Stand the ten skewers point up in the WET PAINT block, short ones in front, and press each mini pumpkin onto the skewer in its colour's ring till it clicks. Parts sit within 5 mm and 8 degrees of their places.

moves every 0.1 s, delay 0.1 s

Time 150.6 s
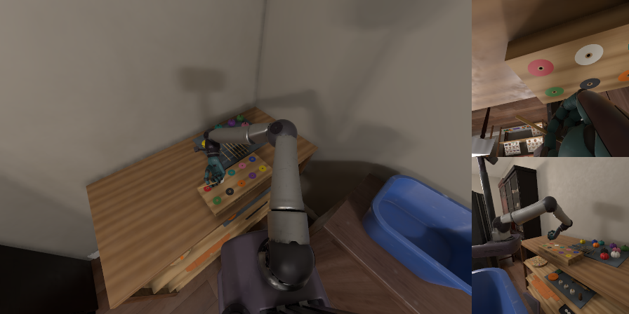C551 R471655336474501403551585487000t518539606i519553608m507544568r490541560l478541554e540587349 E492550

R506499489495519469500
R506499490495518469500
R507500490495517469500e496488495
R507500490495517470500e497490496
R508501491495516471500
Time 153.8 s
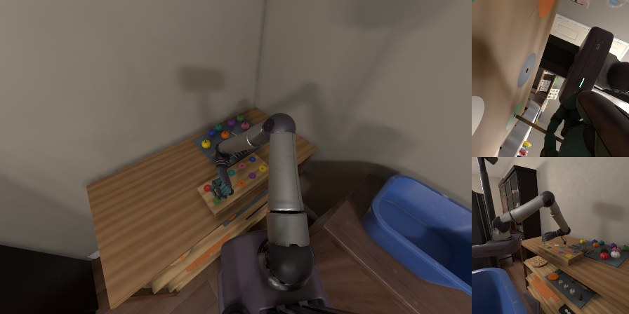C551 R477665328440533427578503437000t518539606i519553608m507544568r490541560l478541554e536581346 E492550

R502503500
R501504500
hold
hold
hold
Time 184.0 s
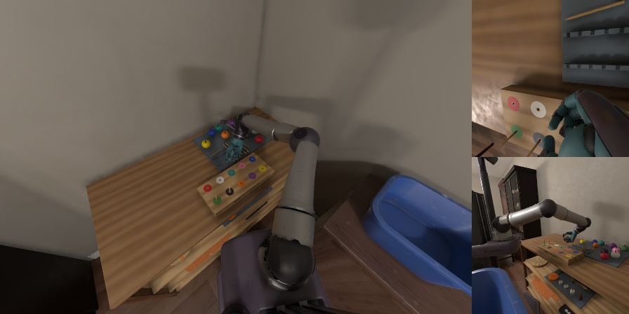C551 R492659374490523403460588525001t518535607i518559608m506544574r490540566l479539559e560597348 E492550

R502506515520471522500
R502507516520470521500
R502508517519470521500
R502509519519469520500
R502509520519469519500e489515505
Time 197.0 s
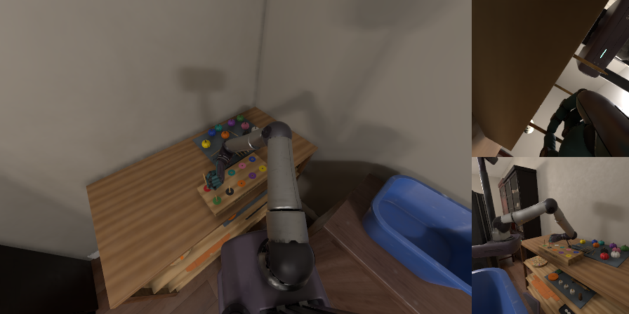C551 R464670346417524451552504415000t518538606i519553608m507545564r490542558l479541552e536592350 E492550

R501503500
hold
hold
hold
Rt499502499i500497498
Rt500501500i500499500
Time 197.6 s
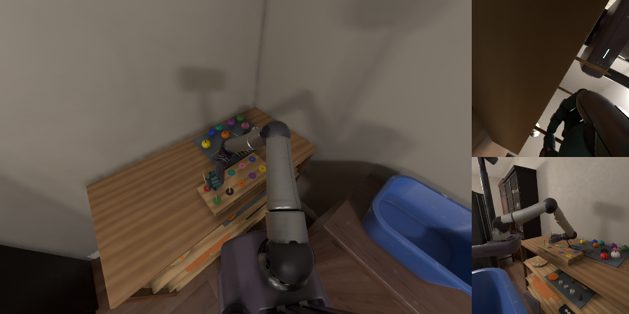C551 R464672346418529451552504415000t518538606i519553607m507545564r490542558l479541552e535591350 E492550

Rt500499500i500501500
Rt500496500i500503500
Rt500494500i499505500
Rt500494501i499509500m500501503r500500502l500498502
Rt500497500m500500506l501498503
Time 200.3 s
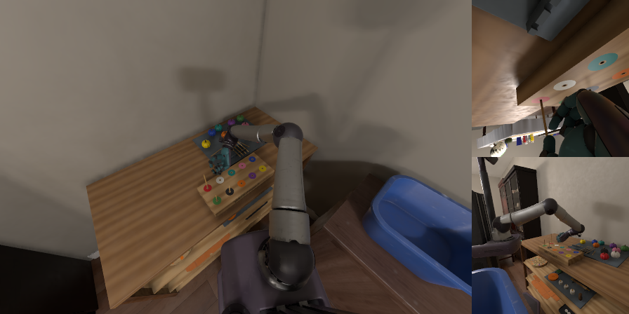C551 R470659364430493429533585459002t518534606i518559608m507544574r490540566l479539559e547593350 E492550

R507494514522482529500e507512502
R507495514522482529500
R507496514522481528500
R508497513522480528500
R509498513523479527500
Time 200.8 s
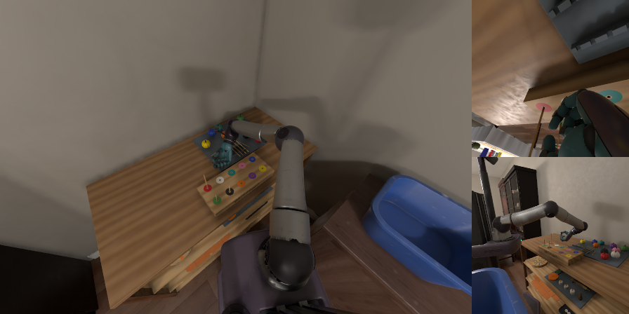C551 R474657369454494411501600492001t518535606i518559608m507544574r490540566l479539560e548597350 E492550

R509499513523479527500
R510500513522478526500
R510501514522477526500
R511503514522476525500
R511503514522476524500
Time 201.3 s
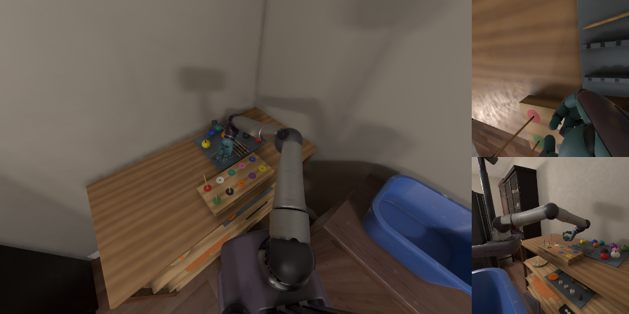C551 R479658374483511402464592517001t518535606i518559608m507544574r490540566l479539560e548600351 E492550

R512505515522475523500
R512506515522474523500e498510502
R512507516521473522500e497513502
R512507517521473522500e496510502
R512508518521472521500e494509502
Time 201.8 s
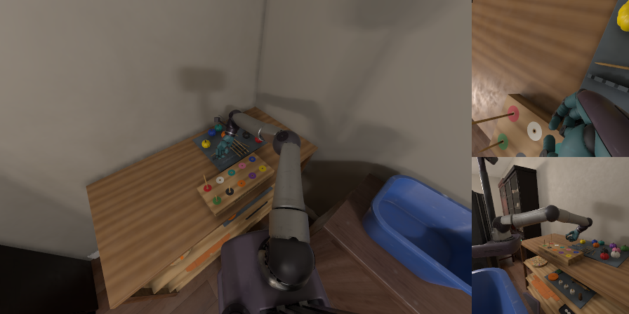C551 R484662381510538408431569521001t518535606i518559608m507544574r490540566l479539560e548604352 E492550

R513509519521472520500
R512510520521471520500
R513510521521470519500
R512510522521469518500
R512510523521469517500
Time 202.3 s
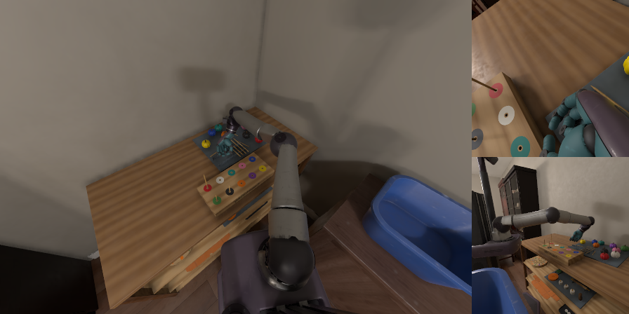C551 R490667391528567431410543505001t518535606i518559608m507544574r490540566l479539560e545606352 E492550

R511510524521469516500
R511511525520468516500
R511511526520467515500
R511511526520467514500
R510511526520467513500
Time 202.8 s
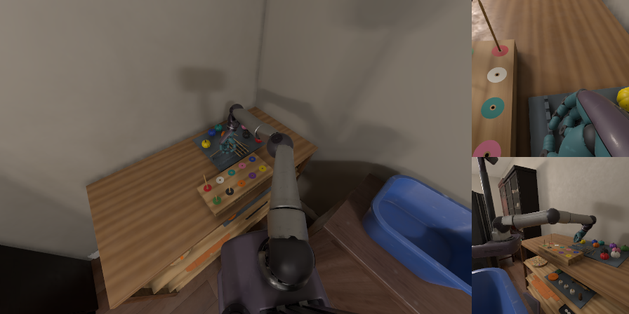C551 R494672402533588467407525473001t518535606i518559608m507544574r490540566l479539560e542607353 E492550

R510511526519468512500
R509511524517470511500
R508510522514474509500
R507509517511479506500
R505508512508485504500
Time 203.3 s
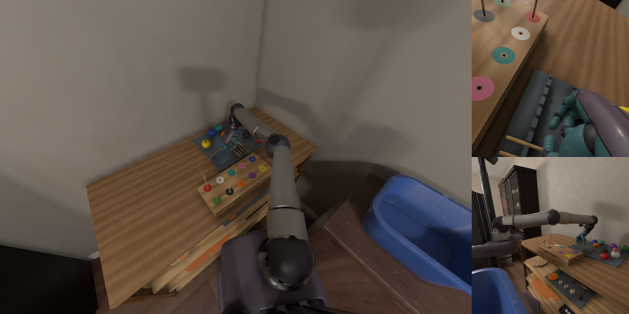C551 R497677413526596500420522444001t518535606i518559608m507544574r490540566l479539560e540609353 E492550

R503506506505491502500
R502503503
hold
hold
hold
R502505499e500507500
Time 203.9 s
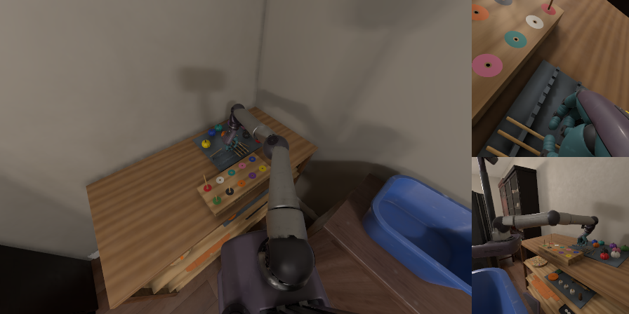C551 R498679416524597506424523439001t518535606i518559608m507544574r490540566l479539560e540610353 E492550

R504511499500499501500e500510501
R505515499e502513500
R505515499
R504513499
R504511499
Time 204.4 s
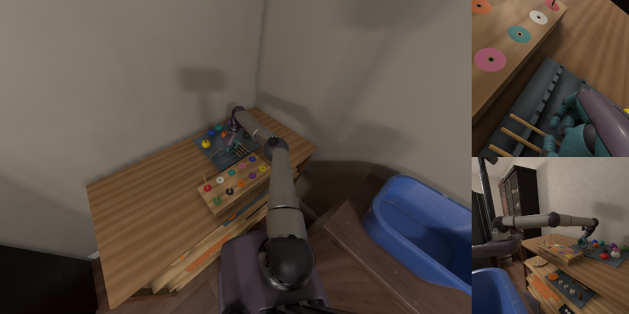C551 R499684416524597506425522438001t518535606i518559608m507544574r490540566l479539560e541614353 E492550

R503507500
hold
hold
hold
Rt500503500i501495500
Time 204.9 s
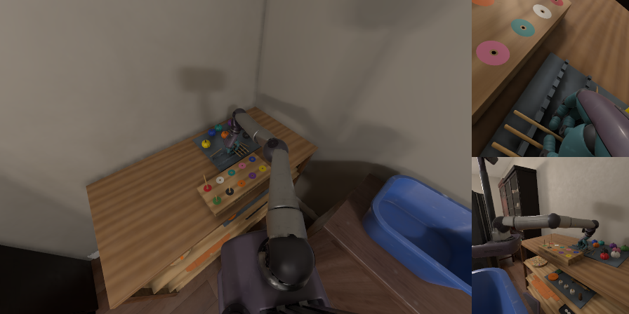C551 R499686416524597506425522438001t518535606i518559608m507544574r490540566l479539560e540615353 E492550

hold
Rt500503500i501495500
Rt500502500i499500500
Rt500497500i500499499
Rt500500499i500497498r500500499l500500499
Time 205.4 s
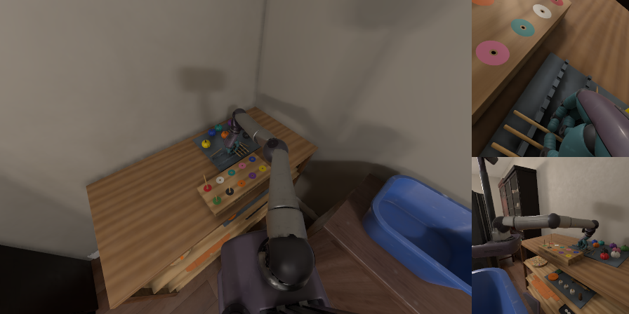C551 R499686416524597506425522438000t518538606i519555608m507544574r490540566l479539560e540615353 E492550

Rt500501498i501495498m500500497r500500497l500500497
R501496499
R501493499t500502499m500500497r500500497l501500497
R502488499t500502500m500500497r500500497l501501497
R502484499t500502500m500500497r500500497
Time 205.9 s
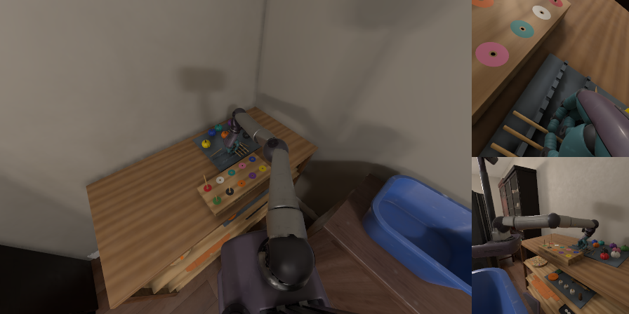C551 R499685416524597506425522438000t518538605i519553607m507544570r490540562l479539556e541614353 E492550

R501482499t500503499i500497498m500500497r500500497l500500498
R500481499m500500497r500501497l500501498
R500486498m500500497
hold
hold
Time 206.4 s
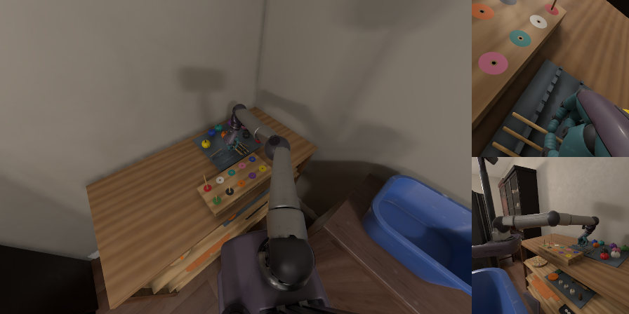C551 R499679416524597506425522438000t518538605i519553608m507544565r490541559l479541553e541611353 E492550

Rm500501499r499501499
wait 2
R499496496498504499500
R497493492496508497500
R494489485492514495500
R491487480489519492500
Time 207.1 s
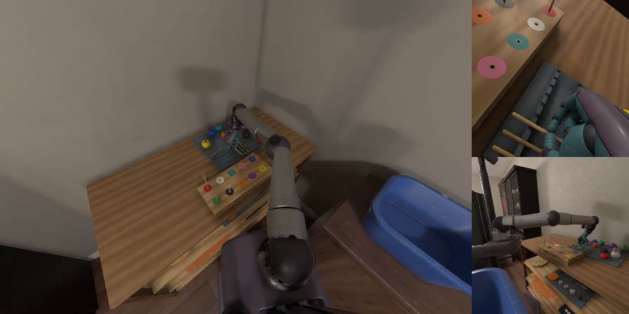C551 R499678414525597502422522441000t518538605i519553608m507545565r490541558l479541553e541610353 E492550

R489486474486525490500
R487485470483529487500
R487485468482531485500
R487485467481532484500e501495499
R486485467481532483500e502496499
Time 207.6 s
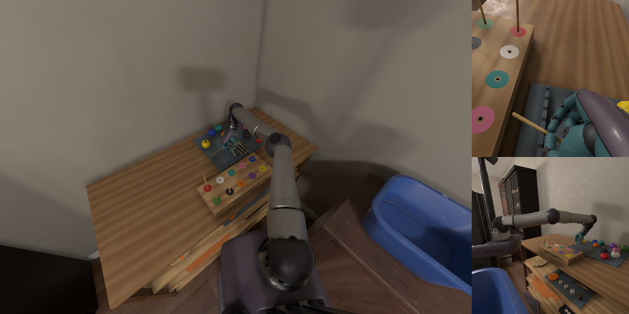C551 R495672403536589472409526467000t518538605i519553608m507545564r490541558l479541553e541606353 E492550

R487485467481532482500e504496499
R487485469481532481500
R487485470480532480500
R488485471480531480500
R488486472480530479500
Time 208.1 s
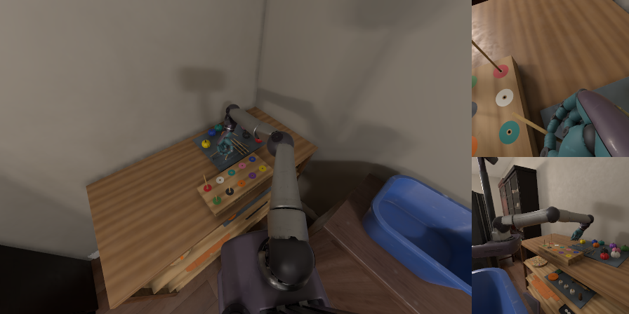C551 R489665389535567435411545498000t518538605i519553608m507545564r490541558l479541553e543604352 E492550

R489486474481529478500
R489486475481529477500
R489487477481529476500
R490488478481528476500
R490489480481528475500e503495499
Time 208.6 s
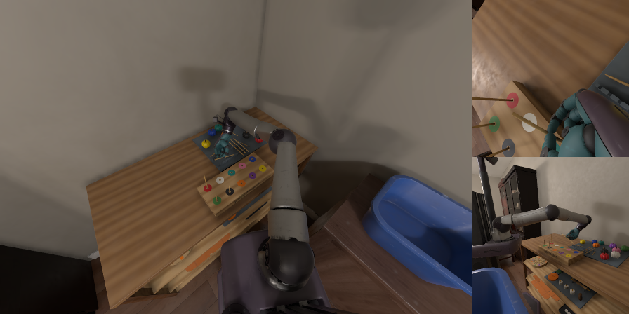C551 R484659378520538409432572515000t518538605i519553608m507545564r490541558l479541553e544600352 E492550

R491489481481527475500e503494499
R491490482481526474500e503494498
R492491483481525473500e502492497
R493492485481525472500e502492497
R494493486481525472500
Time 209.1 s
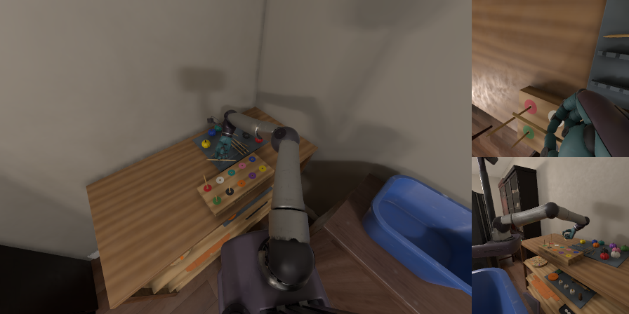C551 R479654371493510401468594512000t518538605i519553608m507545565r490541558l479541553e545597351 E492550

R494494487482524472500t500504498i500497499r500501499l500500499
R495495487481524472500
R496496488481523471500
R497496489481523471500
R498497490481522471500
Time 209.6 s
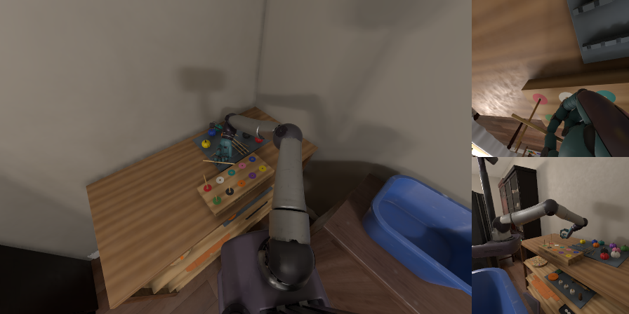C551 R475651366461494408507599491000t517538605i519553608m507545564r490542557l478541552e546592350 E492550

R499498490481521470500
R500499491481521470500
R501500490480520470500e501492497
R502500491480520470500
R504501491480519470500
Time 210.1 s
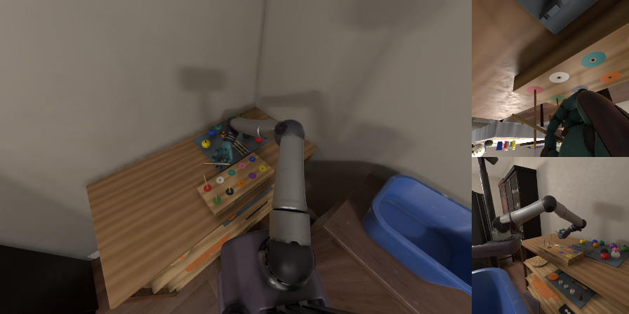C551 R474651363433494426538583459000t517538605i519553608m507545564r490542557l478541552e546588348 E492550

R504502491479519469500
R505503491479518469500
R506504491479517470500
R507505491480517471500
R507505492481515473500
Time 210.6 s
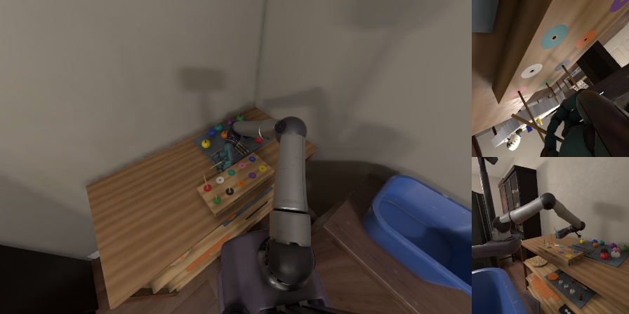C551 R475653361417508445552547428000t517538605i519553608m507545564r490542557l478541552e545584347 E492550

R507506492483513476500
R506507493484511478500
R506509494486510481500e499502501
R505509495488508484500
R504510495491506488500
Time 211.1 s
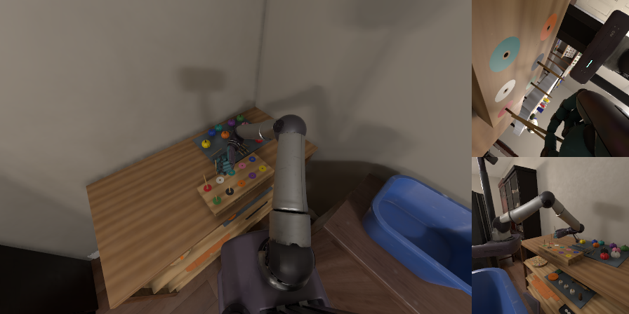C551 R477657359413525457547513413000t517538605i519553608m507545564r490542557l478541552e544583346 E492550

R503507496
hold
R501501499499501499500
hold
hold
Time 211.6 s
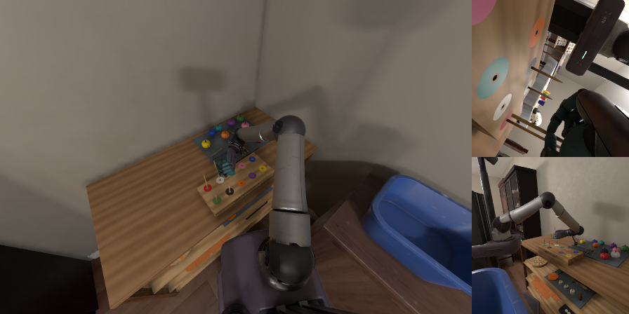C551 R478659358414529458544503410000t517538605i519553608m507545564r490542557l478541552e544583347 E492550

hold
R500503498500500498500
R500507497499501496500
R499510496499501495500
R499510497499501496500
R500507498
